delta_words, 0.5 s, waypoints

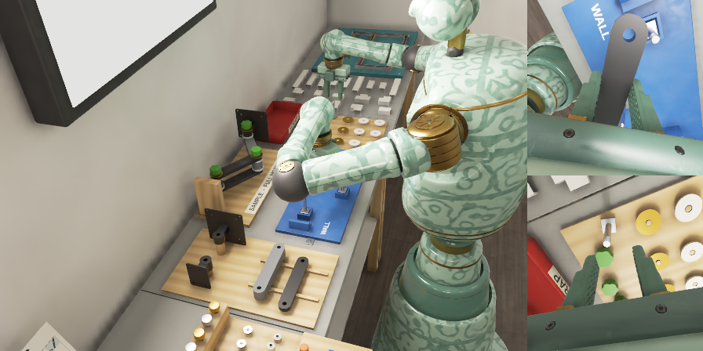R 188 913 1724, 0 100 -1, 88 -1 -47, 40. L 99 885 1169, 7 99 -9, -58 12 81, 32. Base. Camera 1018, -5 59 81, 100 8 0

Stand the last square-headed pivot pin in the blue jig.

R left 1 down 1 away 15 tipaway 0 L right 0 tipaway 0 close 32 B500500500
